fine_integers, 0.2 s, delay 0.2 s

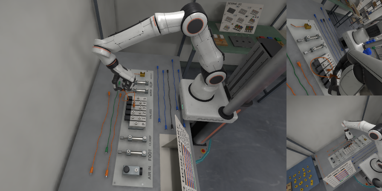R 570 74 197, 11 33 -94, -93 -29 -22, 0, tips 24 50 154, 26 77 156, 9 64 89, -14 61 80, -31 60 72. Base. Camera 460 617 903, -2 -60 -80, -100 -5 6
57018,7379,19696,-22770,16151,1459,0,2436,4990,15445,2619,7701,15631,923,6369,8919,-1398,6102,7955,-3100,5955,7220,0,0,0

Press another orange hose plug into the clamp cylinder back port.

53530,19706,18390,-20978,15086,5481,0,2700,6489,14743,2859,6484,14978,921,6345,8916,-1441,6072,7967,-3032,5921,7267,-1,-1,-2
